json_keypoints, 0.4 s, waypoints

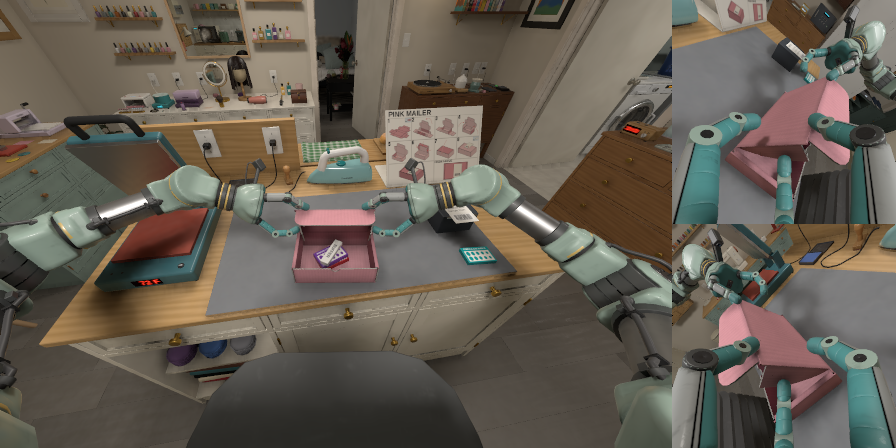R 539 -103 1034, 17 88 -44, 31 -47 -82, 62, tips 0 -40 147, 33 19 147, -34 20 147. L 541 88 1034, 16 -88 -44, -32 -47 82, 62, tips 0 39 147, 33 -19 147, -34 -19 147. Base. Head -1 43. Camera 108 -1 1403, 73 -1 -68, -2 -100 0
{"right": {"points": [518.0, -208.9, 1086.8, 525.8, -83.8, 1067.5, 551.4, -122.8, 999.9], "thumb": [0.0, -39.8, 147.0], "index": [32.8, 19.0, 146.9], "middle": [-34.2, 19.9, 146.6]}, "left": {"points": [521.5, 194.1, 1086.8, 527.4, 68.9, 1067.6, 554.0, 107.2, 1000.4], "thumb": [0.0, 39.4, 146.7], "index": [33.0, -19.0, 146.6], "middle": [-34.1, -19.3, 146.7]}, "base": [0.0, 0.0, 0.000], "head": [-0.016, 0.750]}

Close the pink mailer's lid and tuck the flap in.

{"right": {"points": [467.1, -207.5, 1056.1, 482.4, -83.2, 1039.6, 528.7, -120.7, 988.2], "thumb": [0.0, -35.8, 146.0], "index": [32.5, 18.9, 146.9], "middle": [-33.0, 19.7, 147.2]}, "left": {"points": [471.9, 194.1, 1057.1, 484.8, 69.3, 1041.2, 532.6, 106.3, 989.3], "thumb": [0.0, 36.9, 146.7], "index": [33.0, -19.3, 146.5], "middle": [-32.9, -18.5, 147.3]}, "base": [0.0, 0.1, 0.000], "head": [-0.018, 0.749]}
